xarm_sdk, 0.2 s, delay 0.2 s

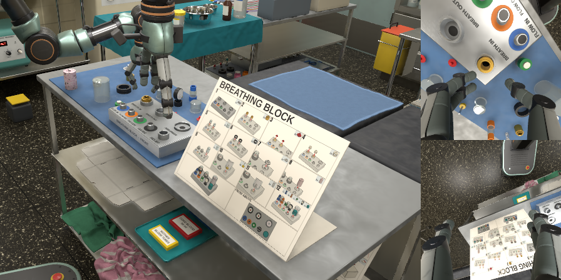R 409 -386 364, 0 0 -100, 0 100 0, 126, tips 0 -75 146, 12 74 147, -12 74 147. L 514 220 106, 0 0 -100, -89 46 0, 50, tips 0 34 146, 12 -33 147, -12 -33 146. Base. Camera 216 -1167 736, 32 80 -51, 94 -34 6
right.set_servo_cartesian([409.4, -386.2, 363.7, 179.9, -0.1, -180.0])
right.set_gripper_position(850)
right.move_thumb(0.0, -74.9, 145.6)
right.move_index(11.5, 73.6, 146.7)
right.move_middle(-11.5, 73.6, 146.7)
left.set_servo_cartesian([513.6, 220.1, 105.6, -180.0, 0.0, -117.2])
left.set_gripper_position(335)
left.move_thumb(0.0, 33.7, 145.8)
left.move_index(11.5, -33.2, 146.6)
left.move_middle(-11.5, -33.1, 146.3)
base.move(0.0, 0.0, 0.0)

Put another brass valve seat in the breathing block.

right.set_servo_cartesian([409.6, -384.3, 364.3, 180.0, -0.1, -180.0])
left.set_servo_cartesian([515.1, 318.7, 107.9, -180.1, -0.1, -117.2])
left.set_gripper_position(339)
left.move_thumb(0.0, 33.8, 145.8)
left.move_index(11.5, -33.6, 146.5)
left.move_middle(-11.5, -33.9, 146.1)
